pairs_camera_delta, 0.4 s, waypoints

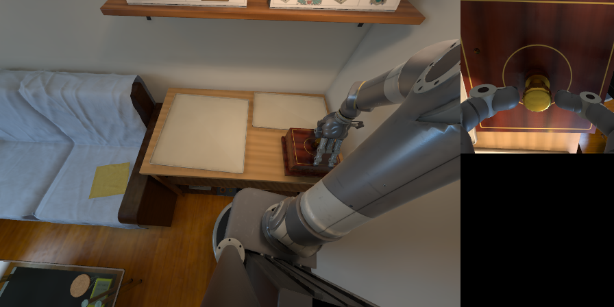R 416 -52 726, 0 45 89, -10 89 -45, 38, tips 0 -32 158, 30 120 161, 0 30 159, -30 115 164. Base. Camera 788, 0 -45 -89

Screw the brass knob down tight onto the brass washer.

position x=+1 y=+0 z=-1 rotation rx=+0.0 ry=-16.8 rz=-33.3 grip=-1 thumb thumb_x=+0 thumb_y=-1 thumb_z=+0 index index_x=+0 index_y=+5 index_z=-4 middle middle_x=+0 middle_y=+0 middle_z=+0 ring ring_x=+0 ring_y=+9 ring_z=-7 | base forward=+0 left=+0 turn_left=+0.0
